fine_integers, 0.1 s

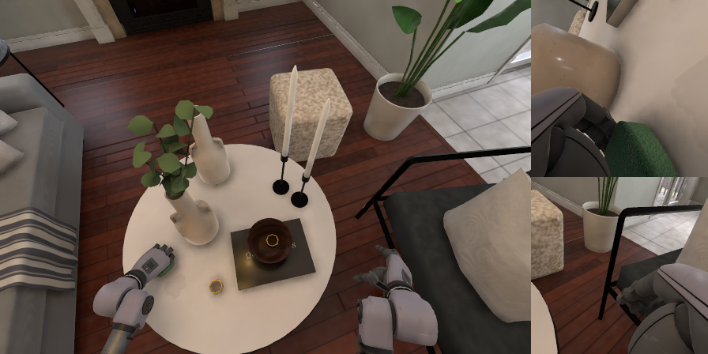R 371 -286 174, 26 28 -92, 71 -70 -2, 96, tips 15 -12 123, 26 105 124, 5 106 125, -16 106 122, -40 102 103. L 364 384 23, 31 35 -88, -75 66 0, 44, tips 15 -13 125, 23 -74 126, 5 -72 126, -13 -68 122, -32 -66 110. Base. Camera 227 5 877, 51 3 -86, 7 -100 0
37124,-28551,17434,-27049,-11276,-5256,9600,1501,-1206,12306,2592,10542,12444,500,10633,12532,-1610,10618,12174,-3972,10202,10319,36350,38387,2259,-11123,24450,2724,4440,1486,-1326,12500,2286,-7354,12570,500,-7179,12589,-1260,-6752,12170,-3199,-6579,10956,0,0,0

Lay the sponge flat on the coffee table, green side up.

37092,-28669,17431,-27059,-11280,-5248,9600,1499,-1201,12307,2591,10539,12445,500,10631,12533,-1610,10615,12175,-3972,10200,10320,36253,38271,1682,-11123,24448,2749,2902,1489,-2198,12400,2284,-7133,12474,500,-6959,12538,-1204,-6546,12123,-3201,-6566,10955,-18,4,1
